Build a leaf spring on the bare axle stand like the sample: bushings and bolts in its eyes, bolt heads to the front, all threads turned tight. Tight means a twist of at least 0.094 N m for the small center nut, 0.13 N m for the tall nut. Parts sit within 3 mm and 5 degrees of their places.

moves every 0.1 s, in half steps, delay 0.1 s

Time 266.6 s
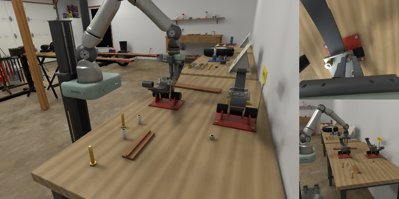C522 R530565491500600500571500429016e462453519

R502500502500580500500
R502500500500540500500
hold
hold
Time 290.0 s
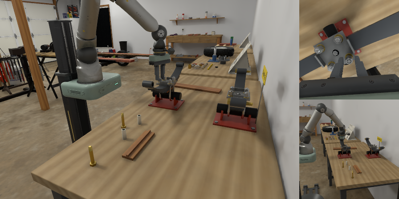C522 R511565485500600499427500432028e440451478

R500500500500502500472
hold
hold
hold
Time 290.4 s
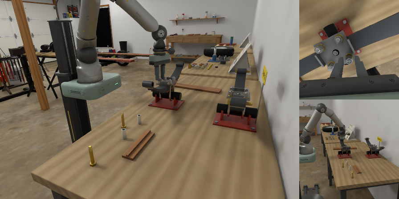C522 R511565485500600499426500433028e440451478

hold
hold
R500500500500506500500
R500500500500544500500
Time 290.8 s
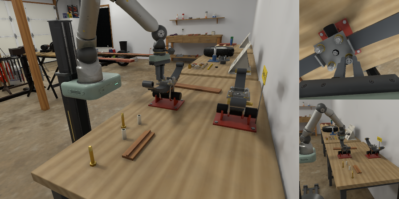C522 R511565485500600499426500433016e440451478

R500500500500584500500
R500500500500602500500
R500500500500606500500
R500500500500606500500
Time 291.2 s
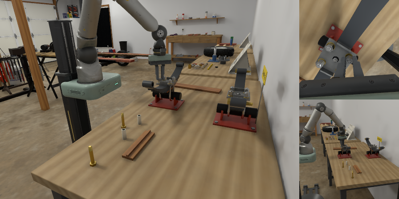C522 R511565485500600499400500499016e442448485

R500500500500606500500
R500500500500606500500
R500500500500606500500
R502500500500606500500
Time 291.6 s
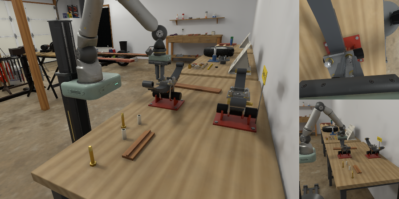C522 R511565485499600500430500572016e443447492

R502500500500604500500
R502500500500604500500
R502500500500606500500
R502500500500606500500
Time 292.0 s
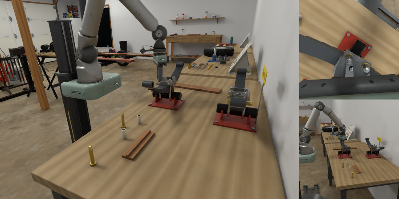C522 R511565485499600500503500600016e445446497

R502500500498606500500
R502500500498606500500
R502500498500604500500
R502500498500604500500
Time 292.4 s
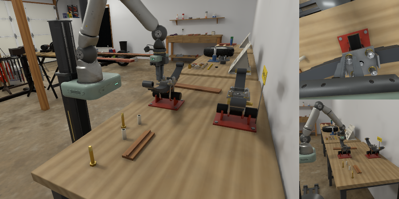C522 R511565486499600501574500567016e446446501

R502500498500606500500
R500500498500606500500
R500500498498606500500
R500500498498606500500
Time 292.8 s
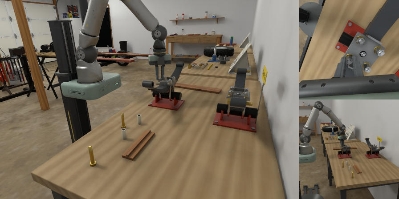C522 R511565486500600501600500503016e447446505

R500500498500606500500
R500500498500606500500
R500500498498606500500
R500500498498606500500e504500515
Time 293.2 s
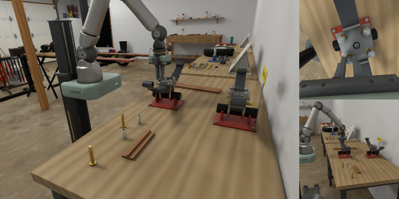C522 R511565486500600500564500423016e449446510

R500500498500598500500
R500500498500560500500
hold
R498500500500504500500
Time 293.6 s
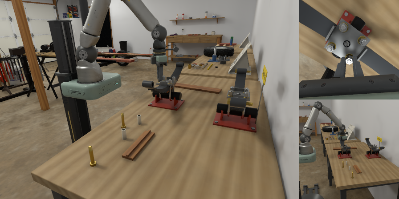C522 R511566485501600500522500402016e450446512

hold
hold
R498500500500498500512
hold
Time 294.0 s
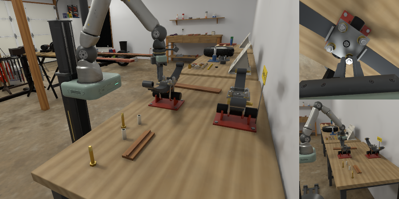C522 R511566485501600500521500402016e449446512

hold
hold
R500500500500492500500
R500500500500454500500
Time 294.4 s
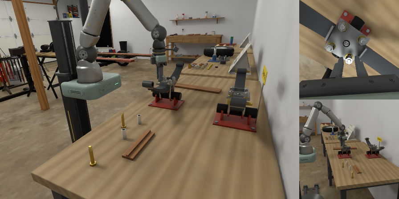C522 R511565485501600500524500403028e449446512

R500500500498416500500
R500500500498398500500
R500500500500394500500
R500500500500394500500
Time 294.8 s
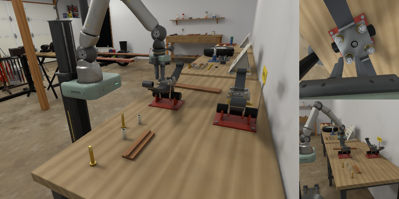C522 R511566485501600500581500442028e448445508

R500500500500394500500
R500500500500394502500
R500500500500394502500
R500500500500394500500
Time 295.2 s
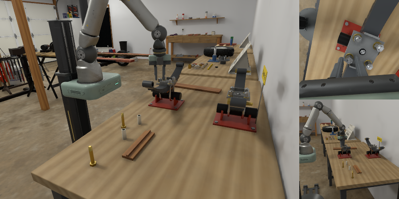C522 R511566485500600500600500509028e447445505

R500500500500394500500
R500500500500394500500
R500500500500396500500
R500500500500396500500
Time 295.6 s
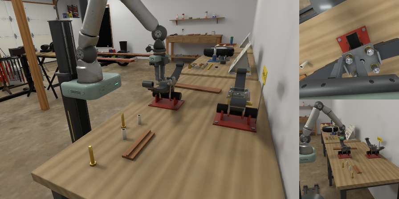C522 R511565485500600500563500578028e446446501

R500500500500394500500
R500500500500394500500
R500500500500394500500
R500500500500394502500e492504471
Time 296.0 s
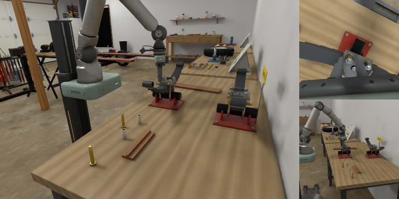C522 R511565485500600500477500597028e444446496

R500500500500394500500
R500500498500394500500
R500500500500396500500
R500500500500396500500
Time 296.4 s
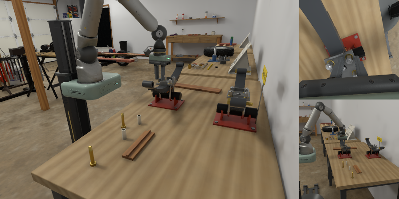C522 R511565485500600500414500551028e443447490

R500498500500394500500
R500498500500394500500
R500500500500394500500
R500502500500396500500
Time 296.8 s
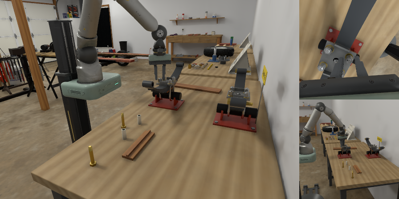C522 R511565485500600500401500483028e442448485

R500500500500402500500
R500500500500440500500
R500500500500480500500
hold
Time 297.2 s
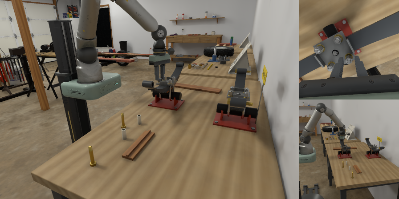C522 R511565485500600499426500432028e440450479

R500500500500500500472
hold
hold
hold
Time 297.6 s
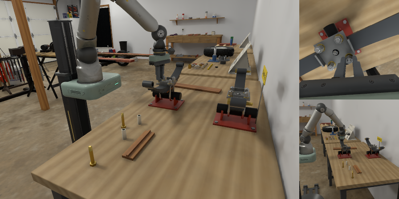C522 R511565485500600499427500432016e440450479

R500500500500508500500
R500500500500546500500
R500500500500584500500
R500500500500602500500
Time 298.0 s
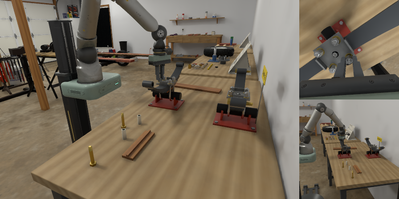C522 R511565485500600499408500460016e441449482

R500500500500606500500
R500500500500606500500
R500500500500606500500
R500500500500606500500
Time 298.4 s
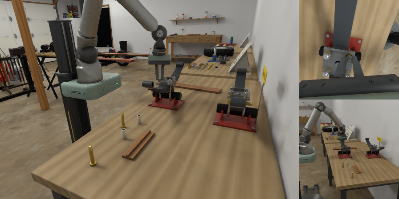C522 R511565485500600500404500529016e442448488

R500500500500604500500
R500500500500604500500
R500500500500606500500
R500500500500606500500
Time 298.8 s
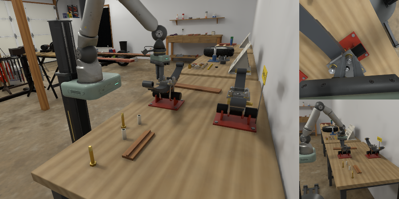C522 R511565485500600500455500589016e444446494

R500500500500606500500
R500500500500606500500
R500500500500606500500
R500500500500604500500
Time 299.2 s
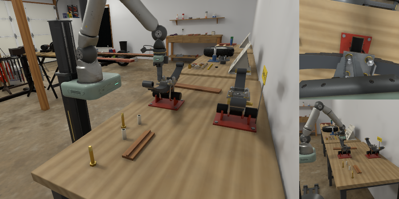C522 R511565485500600500542500591016e446446500

R500500500500606500500
R500500500500606500500e504500513
R500500498500606500500
R500500498500606500500
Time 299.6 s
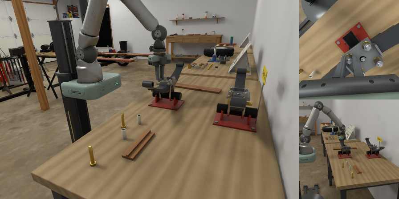C522 R511565486500600500591500542016e446445502

R500500498500606500500
R500500498500604500500
R500500498500606500500
R500500498500606500500
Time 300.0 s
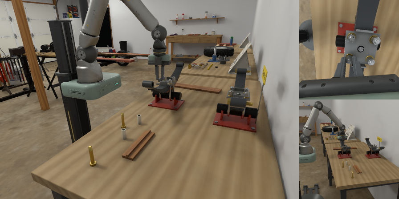C522 R511565486500600501589500454016e448445508

R500500498500606500500
R500500498500606500500
R500500500500598500500
R500500500500560500500
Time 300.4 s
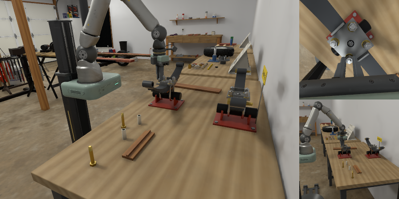C522 R511566485501600500538500408016e449446511

R500500500500520500500
hold
hold
R500500500500500500512
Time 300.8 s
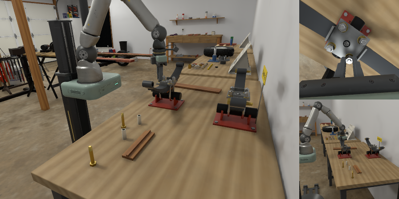C522 R511566485501600500522500402016e450446513

hold
hold
hold
R500500500500476500500
R500500500500434500500
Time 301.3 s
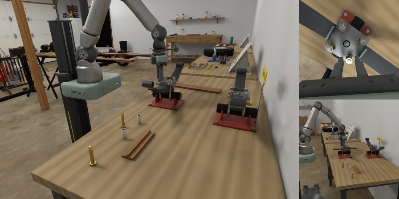C522 R511566485501600500524500403028e450446512

R500500500500404500500
R500500500500396500500
R500500500500394500500
R500500500500394500500
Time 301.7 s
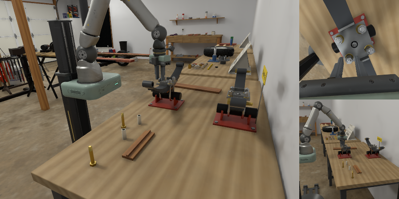C522 R511566485500600500575500434028e449446509

R500500500500394500500
R500500500500394500500
R500498500500394500500
R500498500500394500500
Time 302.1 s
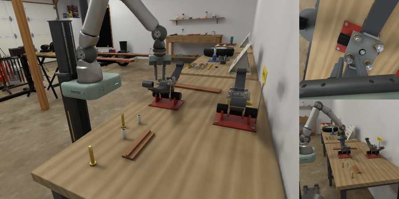C522 R511566485500600500598500519028e447445504

R500500500500394500500e492500474
R500500500500394500500
R500500498500394500500
R500500500500396500500
